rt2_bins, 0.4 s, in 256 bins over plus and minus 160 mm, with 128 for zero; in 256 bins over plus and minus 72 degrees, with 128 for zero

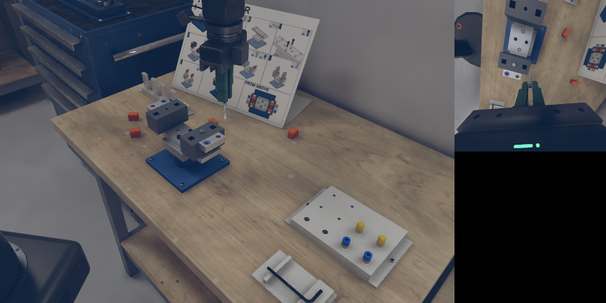R 479 -322 1012, 0 0 -100, 95 -30 0, 9. Base. Camera -166 -437 1386, 77 13 -63, 16 -99 -1

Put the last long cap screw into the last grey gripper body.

0 150 192 132 128 128 200 255 128 128 128
